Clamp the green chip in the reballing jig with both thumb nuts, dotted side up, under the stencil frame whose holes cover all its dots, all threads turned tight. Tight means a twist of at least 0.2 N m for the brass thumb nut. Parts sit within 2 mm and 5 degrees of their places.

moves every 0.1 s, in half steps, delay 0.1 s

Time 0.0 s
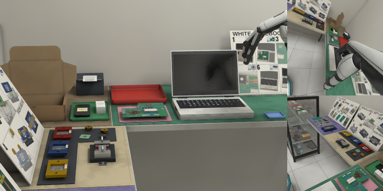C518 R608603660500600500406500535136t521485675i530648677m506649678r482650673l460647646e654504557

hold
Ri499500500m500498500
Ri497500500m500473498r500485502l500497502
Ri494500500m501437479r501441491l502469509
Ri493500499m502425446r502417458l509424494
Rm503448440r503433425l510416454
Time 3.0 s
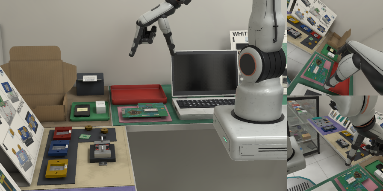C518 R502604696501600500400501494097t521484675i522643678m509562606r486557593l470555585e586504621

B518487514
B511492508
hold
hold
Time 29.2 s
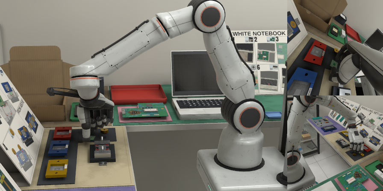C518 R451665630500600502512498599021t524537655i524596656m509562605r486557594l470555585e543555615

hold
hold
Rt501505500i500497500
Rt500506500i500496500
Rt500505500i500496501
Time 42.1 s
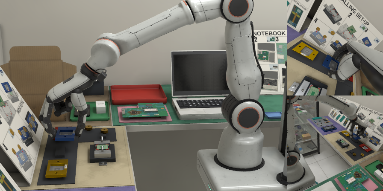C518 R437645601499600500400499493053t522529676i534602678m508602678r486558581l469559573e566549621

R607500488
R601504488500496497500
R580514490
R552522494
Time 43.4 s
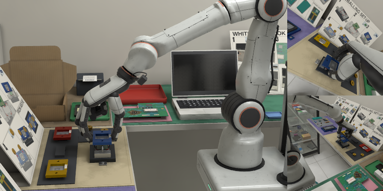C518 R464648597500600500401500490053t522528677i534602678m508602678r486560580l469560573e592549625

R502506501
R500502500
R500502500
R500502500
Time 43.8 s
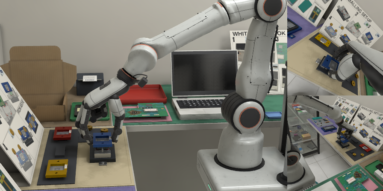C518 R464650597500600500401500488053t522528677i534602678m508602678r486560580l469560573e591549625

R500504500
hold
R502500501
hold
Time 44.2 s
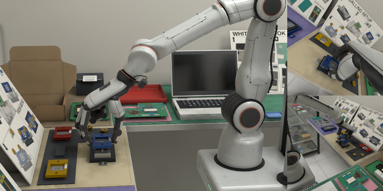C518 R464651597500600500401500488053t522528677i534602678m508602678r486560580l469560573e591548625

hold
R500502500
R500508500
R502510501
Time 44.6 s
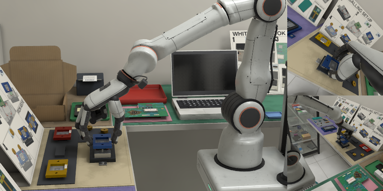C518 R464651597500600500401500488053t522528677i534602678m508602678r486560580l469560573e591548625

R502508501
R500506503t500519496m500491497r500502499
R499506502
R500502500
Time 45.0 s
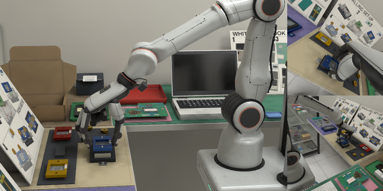C518 R464653597500600500401500488053t522528676i534602678m509602678r486561579l469560572e590548625

hold
R502498501
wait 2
R502502501
R502504501
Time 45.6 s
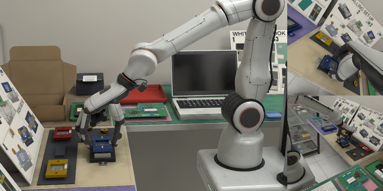C518 R464654597500600500401500488053t521528676i534602678m509602678r486561579l469560572e590548625

R500506500
R500506500
hold
hold
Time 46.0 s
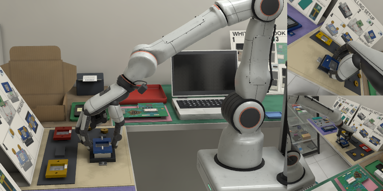C518 R464655597500600500401500489053t521528676i534602678m509602678r486561579l469560572e589548625

Rt501514498i499493499m500493498
R502498501t500505500i500497500m500498500
Rt500499500i500501500m500501500
R502496501t500499500i500501500m500501500
R500482500t500498500i500502500m500501500
R499464504500496500500t500504500i500498500m500498500r500496515l501496512
R494456521500488500500t500512499i499494499m500495499r500496512l501496510
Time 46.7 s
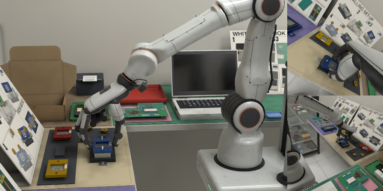C518 R464652597500600500401500488057t521526677i534605678m509604678r486561580l469559573e590548625

R490456537500482500500t501518497i499491499m500492498r500499504l501499503
R485464546498476499500t500502500i500497500m500497500r500500503l501500503
R486482549498474499500t499500501i501497501m500497501
R483496552500472500500i501497500m500497501
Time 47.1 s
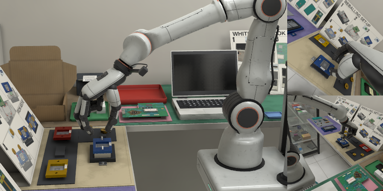C518 R462644605500600500404500473039t522538676i533598678m509598677r486557591l470556583e591549623

R482500554501472498500t500502500i500496500m500496500l500500501
R482498561500468500500t501504499i499497499
R480500570500464500500t501511498i499494499m500495499r500500497l500500497
R477500578500460500500t500499500i500501500m500500501r500500501l501500500
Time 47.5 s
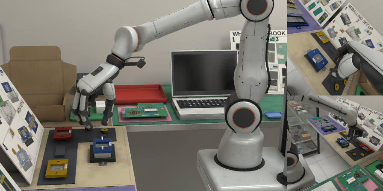C518 R458644617500600500412500452032t522540676i533593677m509594678r486557593l470556585e583548622

R474502585501454498500t500504499i500498500m500497499r500500499l500500499
R472500591501452498500t499495501i501503501m500502500r500500502l500500502
R472502591501452498500l500500501
R476502582501458498500m500502501
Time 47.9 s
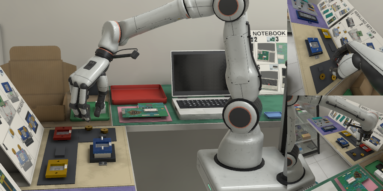C518 R452644636500600500434500425030t521541676i534593678m509593677r486557593l470555584e565549628

R482502561501468498500
R488502539501480498500
R498502516
R502500504501498498500
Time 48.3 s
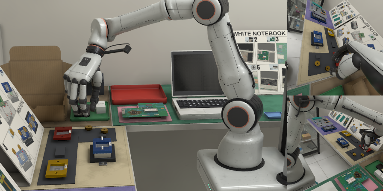C518 R448644647500600499451499413033t521539676i534594678m509594678r486557594l470555585e550553636

hold
hold
R501514498
R501530498
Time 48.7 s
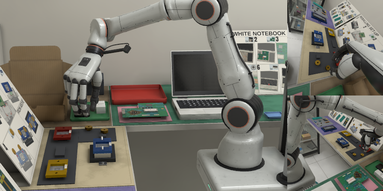C518 R448644648500600500451500413033t521539676i534594678m509594678r486557594l470555585e550554636

R503542500
R503544500
R502540501502500501500
R502532501
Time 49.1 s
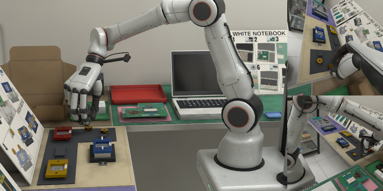C518 R448654647501600500451500413033t521539676i534594678m509594678r486557594l470555585e547555637

R501522498
R501514498
R503508500
R503504500t500502501i500497500m500497500
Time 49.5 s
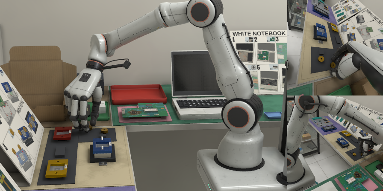C518 R448659647501600500452500413033t521539676i534594678m509594678r486557594l470555585e546555638

R502504501t500504501i500495500m500495500
Rt500505500i500495500m500495500
Rt500506500i500494500m500495500
Rt500506500i500494500m500495500
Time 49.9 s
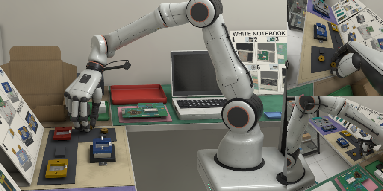C518 R448659648500600500452500413024t521543677i534589678m509589678r486557594l470555585e546556638

Rt500505500i500494500m500495500
R501500498t500502499i499498499m500499499
Rt501507498i499497499m500498499r500500499l500500499
Rt501512496i499495498m500496498r500500496l501500496
Rt502516496i499493498m500494498l501501496
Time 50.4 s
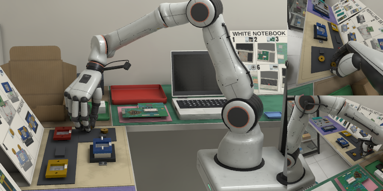C518 R448659647500600500452500413019t521545677i534585678m509585678r486557594l470555585e546556638

Rr500500496l501501496
Rt502515496r500500496l501501496
Rr500500496
R501496498r500501496l500501497
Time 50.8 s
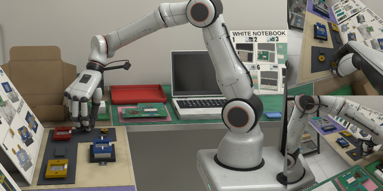C518 R448660648500600500452500413016t521547677i534584678m509585678r486557588l470557579e546556638

R501478498r500501496l500501497
R502454497500498500500
R509434482500486500500m499494497r499501496l500501497
R517432460500470500500
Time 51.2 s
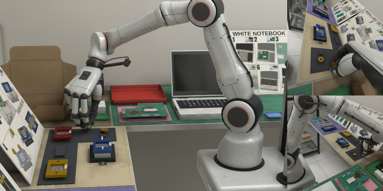C518 R448655647500600500452500412016t521547677i534584678m509585678r486558583l470558575e547555637

R525454434501450498500
R532480414500432497500i498493498r500502499l500501499
R536498405498426496500
R536500405498426496500
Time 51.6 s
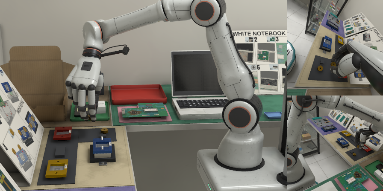C518 R453645634499600501486501401016t521547677i534585678m508584677r486559580l469559573e547554634

R536500402498424496500t502514496r499502499
R534500408498430496500
R530506427498452496500
R520510450500476497500
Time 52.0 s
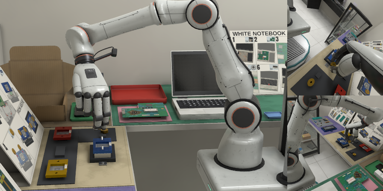C518 R461645614499600501540501408016t521548677i534585678m508584677r485561579l469560572e543556628

R512508474498490496500
hold
hold
R502498501
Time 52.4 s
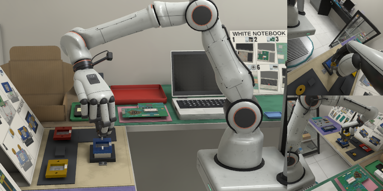C518 R463647607501600501550501414016t521548677i534585678m508584677r485561579l469560572e541556625

hold
R501502498
R501504498
R500504500499500502500
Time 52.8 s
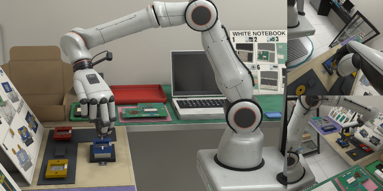C518 R463647607501600500550500413016t521548677i534585678m508584677r485561579l469560572e541556625

R502504501
R502504501
R502502501
R502502501
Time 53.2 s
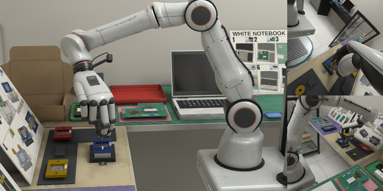C518 R463648607500600500550500413016t521548677i534585678m508584677r485561579l469560572e541556625

R503504500
hold
hold
hold
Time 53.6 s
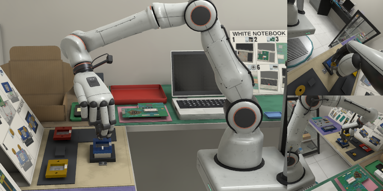C518 R463649607500600500550500413016t521548677i534585678m508584677r485561579l469560572e541556625

R502500501m500495498
R502504501
hold
R503502500500508500500t501513496
R503500500500544500500
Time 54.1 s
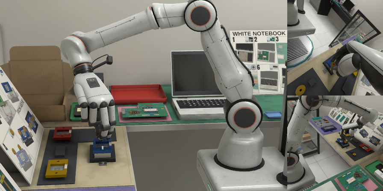C518 R463650607500600500550500413016t521547677i534585678m508584677r485561579l469560572e541556626

R503500500502582501500
R503500500500602503500m500496499
R503500500499604504500
R503500500499596504500
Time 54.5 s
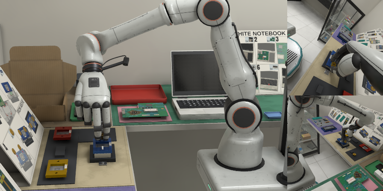C518 R463650607502600501500501400016t521547677i534584678m508584677r485561579l469560572e553551626

R503500500499590504500
R503500500499580504500
R503500500502570504500
R503500500502564504500
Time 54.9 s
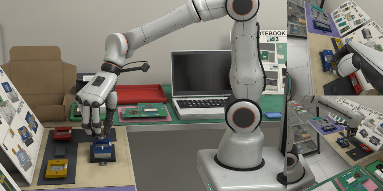C518 R464650607502600500437501422016t520547676i534584678m508584678r485561579l469560572e574548623

R503500500502556504500
R503500500500550503500
R501500498502546501500
R501500498502542501500
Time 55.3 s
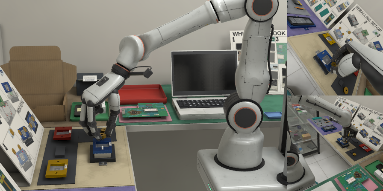C518 R464650607501600499410501456016t520547676i534584678m508584678r485561579l469560572e587548622

R501500498502538501500
R501500498502536501500
R500500500502536501500
R500500500502536501500t504513497
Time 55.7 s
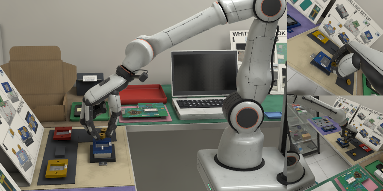C518 R464650607501600499401501485016t519547676i534584678m508585678r485561579l469560572e592549623

R501500498503536500500
R501502498503538500500
R500502500503542500500
R500500500500546500500
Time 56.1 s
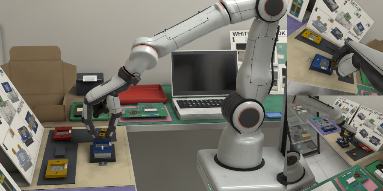C518 R464650607500600500401500513016t520548677i534584678m508585678r485561579l469560572e592549625

R500502500500556500500
R498500499503566500500
R498500499503574500500
R498502499501584498500
